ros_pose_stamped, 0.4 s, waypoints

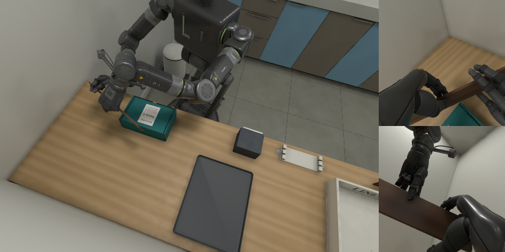R 604 -89 1064, 97 21 -12, 13 -6 99, 88, tips 14 -5 124, 24 98 125, 7 98 125, -10 40 66, -21 39 60. L 599 2 1091, -19 -24 -95, -98 1 19, 0, tips 15 -39 124, 24 -54 125, 6 -55 125, -10 -42 56, -22 -41 51. Base. Camera 789 509 1772, -41 -27 -87, -64 77 7
right_pose: {position: {x: 0.6040, y: -0.0886, z: 1.0641}, orientation: {x: 0.493, y: 0.562, z: 0.536, w: 0.393}}
right_gripper: {position: 0.0885}
right_thumb: {thumb_x: 0.0145, thumb_y: -0.0052, thumb_z: 0.1241}
right_index: {index_x: 0.0235, index_y: 0.0984, index_z: 0.1252}
right_middle: {middle_x: 0.0066, middle_y: 0.0980, middle_z: 0.1252}
right_ring: {ring_x: -0.0102, ring_y: 0.0402, ring_z: 0.0658}
right_little: {little_x: -0.0211, little_y: 0.0394, little_z: 0.0596}
left_pose: {position: {x: 0.5987, y: 0.0022, z: 1.0912}, orientation: {x: 0.705, y: -0.693, z: 0.018, w: 0.153}}
left_gripper: {position: 0.0004}
left_thumb: {thumb_x: 0.0147, thumb_y: -0.0392, thumb_z: 0.1241}
left_index: {index_x: 0.0236, index_y: -0.0544, index_z: 0.1255}
left_middle: {middle_x: 0.0061, middle_y: -0.0549, middle_z: 0.1246}
left_ring: {ring_x: -0.0100, ring_y: -0.0424, ring_z: 0.0561}
left_little: {little_x: -0.0218, little_y: -0.0415, little_z: 0.0510}
base: {forward: 0.0000, left: 0.0000, turn_left: 0.000}

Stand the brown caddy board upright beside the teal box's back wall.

right_pose: {position: {x: 0.5690, y: -0.1008, z: 1.0723}, orientation: {x: 0.501, y: 0.566, z: 0.529, w: 0.385}}
right_gripper: {position: 0.0886}
right_thumb: {thumb_x: 0.0150, thumb_y: -0.0055, thumb_z: 0.1238}
right_index: {index_x: 0.0235, index_y: 0.0985, index_z: 0.1253}
right_middle: {middle_x: 0.0066, middle_y: 0.0978, middle_z: 0.1251}
right_ring: {ring_x: -0.0103, ring_y: 0.0402, ring_z: 0.0654}
right_little: {little_x: -0.0207, little_y: 0.0395, little_z: 0.0596}
left_pose: {position: {x: 0.5986, y: 0.0023, z: 1.0914}, orientation: {x: 0.705, y: -0.693, z: 0.018, w: 0.153}}
left_gripper: {position: 0.0006}
left_thumb: {thumb_x: 0.0181, thumb_y: -0.0643, thumb_z: 0.1128}
left_index: {index_x: 0.0213, index_y: -0.0417, index_z: 0.1197}
left_middle: {middle_x: 0.0053, middle_y: -0.0442, middle_z: 0.1190}
left_ring: {ring_x: -0.0105, ring_y: -0.0419, ring_z: 0.0567}
left_little: {little_x: -0.0212, little_y: -0.0411, little_z: 0.0513}
base: {forward: 0.0000, left: -0.0001, turn_left: 0.000}
